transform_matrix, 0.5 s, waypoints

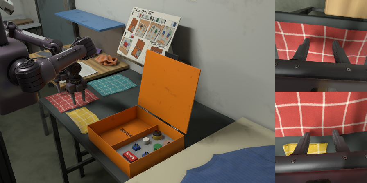R 430 102 815, 0 0 -100, 100 -7 0, 50. L 445 306 813, 0 -1 -100, 100 -8 0, 51. Base. Camera -310 -1326 1646, 57 69 -45, 75 -66 -6
right matrix: 0.074 0.997 0.001 0.430 0.997 -0.074 -0.004 0.102 -0.004 0.001 -1.000 0.815; gripper: 0.050
left matrix: 0.075 0.997 0.003 0.445 0.997 -0.075 -0.006 0.306 -0.006 0.003 -1.000 0.813; gripper: 0.051
base: 0.000 0.000 0.000

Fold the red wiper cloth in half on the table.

right matrix: 0.075 0.997 0.005 0.434 0.997 -0.075 -0.001 0.109 -0.001 0.005 -1.000 0.812
left matrix: 0.074 0.997 0.006 0.449 0.997 -0.074 -0.003 0.312 -0.003 0.006 -1.000 0.811
